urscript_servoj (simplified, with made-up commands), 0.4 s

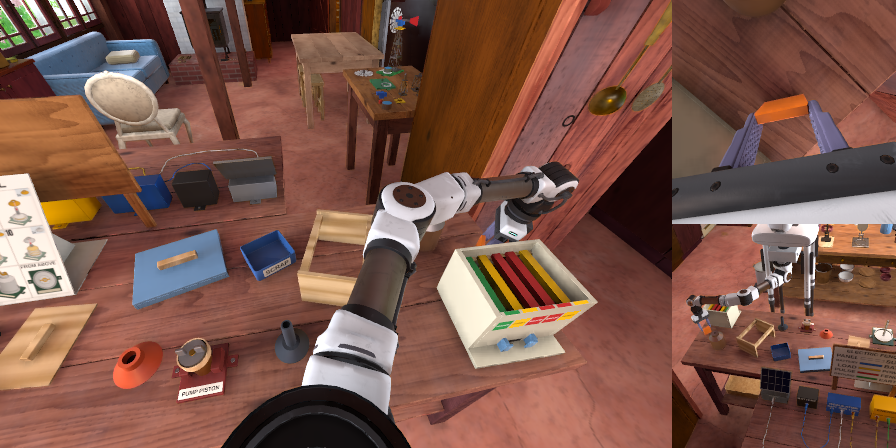R joints 24 92 96 61 -87 -96 40, 649 -493 56, 12 18 -98, 82 -57 0, 52. Torso joints 665. Base. Camera 251 -14 600, 70 -12 -70, -17 -99 0
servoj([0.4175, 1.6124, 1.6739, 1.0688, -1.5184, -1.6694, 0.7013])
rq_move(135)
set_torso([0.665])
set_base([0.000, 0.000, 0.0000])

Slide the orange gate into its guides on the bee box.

servoj([0.4280, 1.7480, 1.6188, 1.0354, -1.6021, -1.7840, 0.7361])
rq_move(148)
